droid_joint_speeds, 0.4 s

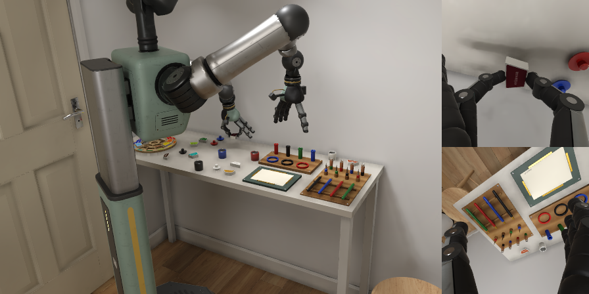R joints 125 28 -123 106 -67 25 74, 522 -156 274, 0 0 -100, 0 100 0, 126, tips 0 -75 145, 23 74 147, 0 74 147, -23 74 147. L joints 78 55 -94 95 -71 -20 79, 561 360 68, 19 10 -98, -65 76 -5, 24, tips 0 23 145, 23 -91 139, 0 -20 147, -23 -92 138. Torso joints 760. Base. Camera -399 -1347 797, 43 82 -38, 88 -48 -6

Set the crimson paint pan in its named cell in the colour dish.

[0.00, 0.00, 0.00, 0.00, 0.00, 0.00, 0.00, 0.00, 0.000, 0.000, 0.000, 0.000, 0.000, 0.000, 0.000, 0.000, 0.000, 0.000, 0.000, 0.000, -0.13, 0.56, 0.08, 0.28, -0.08, -0.04, 0.62, 0.92, 0.000, 0.000, 0.000, 0.000, 0.011, 0.006, 0.000, 0.000, 0.000, 0.000, 0.000, 0.000, 0.000, 0.000, 0.000, 0.000]
